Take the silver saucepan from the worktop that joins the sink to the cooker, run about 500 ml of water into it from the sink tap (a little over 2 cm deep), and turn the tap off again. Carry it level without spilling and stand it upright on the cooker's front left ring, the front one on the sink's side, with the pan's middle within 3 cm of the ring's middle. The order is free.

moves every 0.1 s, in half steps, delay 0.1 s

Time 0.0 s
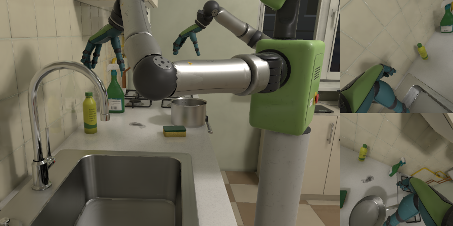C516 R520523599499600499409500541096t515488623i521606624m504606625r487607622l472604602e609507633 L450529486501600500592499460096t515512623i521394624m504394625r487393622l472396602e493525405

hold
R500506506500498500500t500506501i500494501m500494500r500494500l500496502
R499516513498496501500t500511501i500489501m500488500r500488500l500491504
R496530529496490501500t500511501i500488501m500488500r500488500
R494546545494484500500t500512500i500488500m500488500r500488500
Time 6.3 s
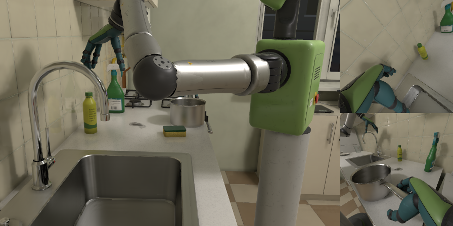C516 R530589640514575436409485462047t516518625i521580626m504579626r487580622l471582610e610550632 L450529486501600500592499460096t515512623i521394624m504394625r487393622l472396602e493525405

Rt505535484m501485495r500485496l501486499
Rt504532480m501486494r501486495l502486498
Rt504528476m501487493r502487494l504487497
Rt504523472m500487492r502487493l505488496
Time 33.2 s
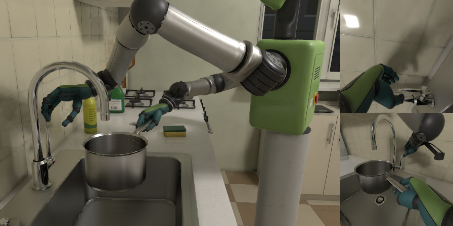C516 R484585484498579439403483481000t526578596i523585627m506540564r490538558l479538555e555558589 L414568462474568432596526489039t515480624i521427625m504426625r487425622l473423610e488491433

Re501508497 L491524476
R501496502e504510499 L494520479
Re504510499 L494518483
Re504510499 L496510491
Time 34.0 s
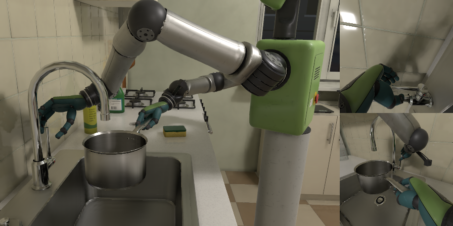C516 R484584484498579439403484481000t526578596i523585627m506540564r490538558l479538555e555556590 L412575456474568432596526489039t515480624i521427625m504426625r487425622l473423610e487495430

Re504510499
R501498502e504510499
R501500502e504510499
Re504510499
Re504510499
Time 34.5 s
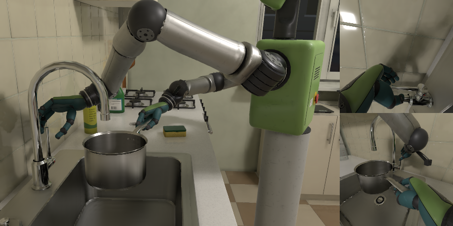C516 R484585484498579439403484481000t526578596i523585627m506540564r490538558l479538555e555556590 L412575456474568432596526489039t515480624i521427625m504426625r487425622l473423610e487495430

Re504510499
Re504510499
Re504510499
Re504510499
Re504510499 Lt500495500i500505500m500504500r500505500l500503500
Re504510499
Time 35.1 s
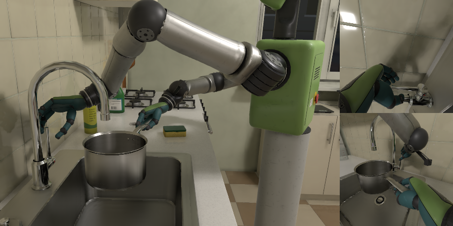C516 R484585484498579439403484481000t526578596i523585627m506540564r490538558l479538555e555556590 L412575456474568432596526489039t515480624i521427625m504426625r487425622l473423610e487495430

Re504510499 Lt500495500i500505500m500504500r500505500l500503500
Re504510499 Lt500496500i500505500m500504500r500505500l500504500
Re504510499 Lt500496500i500505500m500504500r500505500
Re504510499 Lt500496500i500505500m500504500r500505500l500504500
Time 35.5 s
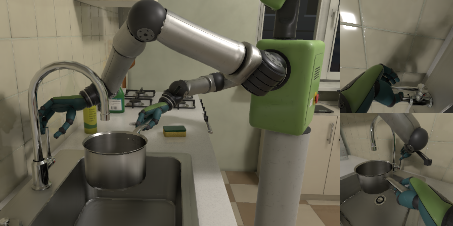C516 R484585484498579439403484481000t526578596i523585627m506540564r490538558l479538555e555556590 L412575456474568432596526489027t515474624i521433625m504431625r487432622l473427610e487495430

Re504510499 Lt500496500i500505500m500504500r500505500l500505500
Re504510499 Lt500496500i500505500m500504500r500505500l500505500
Re504510499 Lt500496500i500505500m500504500r500505500l500506500
Re504510499 Lt499496500i500505500m500502500r500505500l500506500
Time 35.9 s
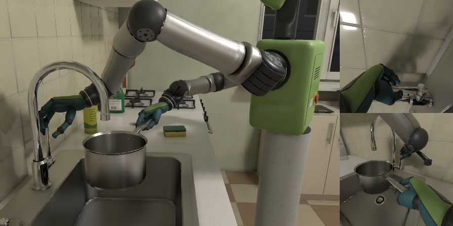C516 R484585484498579439403484481000t526578596i523585627m506540564r490538558l479538555e555556590 L412575456474568432596526489017t516470624i521439625m504436625r487438622l473433610e487495430

Re504510499 Lt499496500i500505500m500499500r500506500l500506500
Re504510499 Lt500496500i500505500r500506500l500506500
Re504510499 Lt500495500i500506500r500506500l500506500
Re504510499 Lt500495500l500506500
